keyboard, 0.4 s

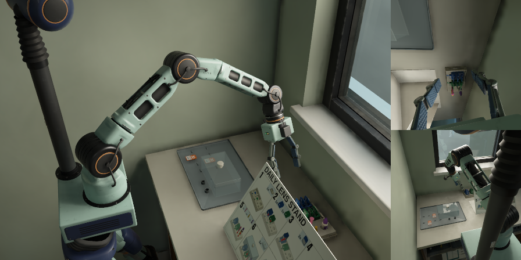R 293 966 1114, 23 91 -34, 83 0 56, 89. Base. Camera 1110, -2 58 82, 100 4 0

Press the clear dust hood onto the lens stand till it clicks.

> a83 r4 w65 q11 x49
